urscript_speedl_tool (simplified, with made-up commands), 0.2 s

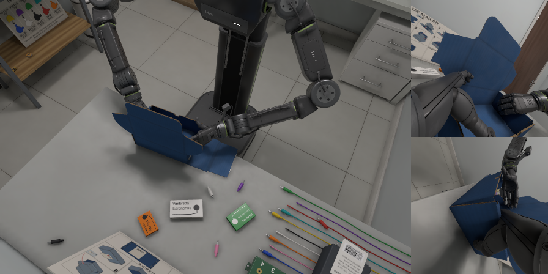R -217 916 561, -22 83 -52, 91 -2 -42, 4, tips 10 32 102, 18 48 103, 4 49 103, -11 50 102, -23 51 91. L -47 849 521, -88 28 39, 44 18 88, 81, tips 13 32 89, 18 -110 90, 4 -110 91, -10 -111 88, -25 -99 75. Base. Camera 1740, 3 86 50, 100 -3 0

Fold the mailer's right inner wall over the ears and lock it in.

right: speedl(in_tool([0.000, 0.000, 0.000, 0.00, 0.00, 0.00]), a=5)
right: rq_move(255)
right: set_thumb([-0.007, -0.044, 0.029])
right: set_index([0.002, 0.019, 0.010])
right: set_middle([0.000, 0.009, 0.005])
right: set_ring([-0.001, 0.011, 0.003])
right: set_little([0.000, 0.000, 0.000])
left: speedl(in_tool([-0.015, 0.009, 0.006, -0.01, -0.16, 0.20]), a=5)
left: rq_move(0)
left: set_thumb([0.000, 0.000, 0.000])
left: set_index([0.000, 0.000, 0.000])
left: set_middle([0.000, 0.000, 0.000])
left: set_ring([0.000, 0.000, 0.000])
left: set_little([0.005, 0.000, 0.000])
set_base([0.000, 0.000, 0.00])
